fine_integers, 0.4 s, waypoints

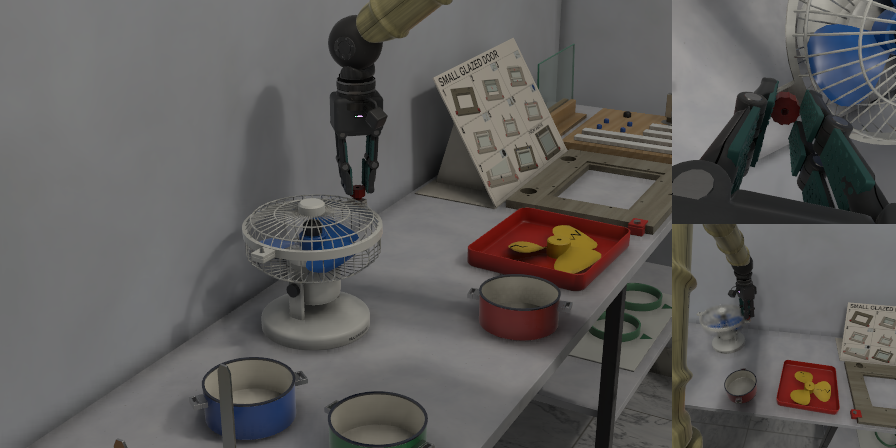R 811 -298 216, 0 1 -100, 88 47 0, 23. Camera 294 1286 822, 31 -87 -38, -95 -32 -2
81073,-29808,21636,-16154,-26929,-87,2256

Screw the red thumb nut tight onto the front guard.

80726,-29722,21398,-26277,-17213,189,1181
